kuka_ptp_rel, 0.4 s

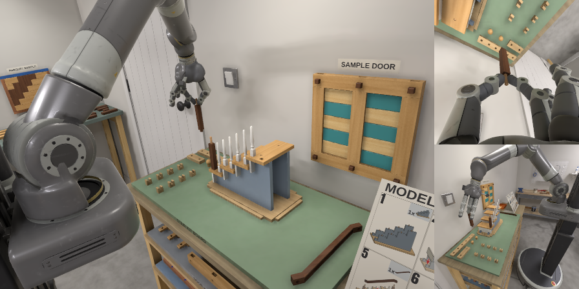R joints -16 41 39 84 -43 51 -83, 576 497 342, 20 30 -93, -67 74 9, 2, tips 0 -15 176, 30 95 176, 0 10 178, -30 95 176. Torso joints 880. Base. Camera 93 -557 647, 43 81 -41, 86 -50 -11

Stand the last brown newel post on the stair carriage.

PTP_REL {A1 15.06, A2 -10.42, A3 6.33, A4 10.22, A5 7.47, A6 0.30, A7 -9.21}
GRIP(0.0)
